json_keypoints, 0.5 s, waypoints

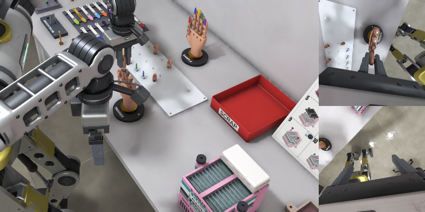R 296 -274 1157, 0 0 -100, 0 -100 0, 110. L 360 152 998, 0 0 -100, -89 -46 0, 15. Base. Camera 334 -767 1758, 11 68 -72, 99 -10 6
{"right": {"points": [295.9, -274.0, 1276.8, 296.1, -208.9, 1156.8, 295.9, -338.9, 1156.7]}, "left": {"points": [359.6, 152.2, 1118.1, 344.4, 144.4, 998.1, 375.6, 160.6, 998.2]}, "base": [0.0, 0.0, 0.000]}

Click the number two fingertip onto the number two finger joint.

{"left": {"points": [359.5, 152.3, 1087.3, 351.0, 147.9, 967.3, 368.9, 157.1, 967.4]}, "base": [-0.1, -0.1, 0.000]}
